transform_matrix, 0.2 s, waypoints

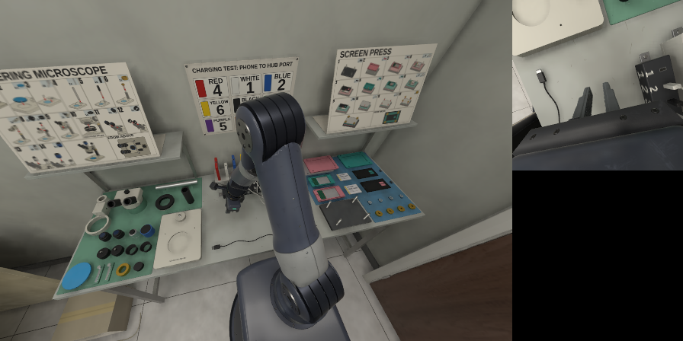R 421 180 83, 10 31 -95, 100 -4 9, 22. Base. Head -12 48. Camera 18 137 762, 65 -14 -74, -21 -98 0
matrix: 0.016 0.995 0.095 0.421 0.950 -0.045 0.309 0.180 0.312 0.086 -0.946 0.083; gripper: 0.022
base: 0.000 0.000 0.000
head: -0.210 0.839

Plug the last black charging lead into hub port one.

matrix: 0.007 0.997 0.071 0.383 0.887 -0.039 0.461 0.179 0.462 0.060 -0.885 0.073
head: -0.211 0.839
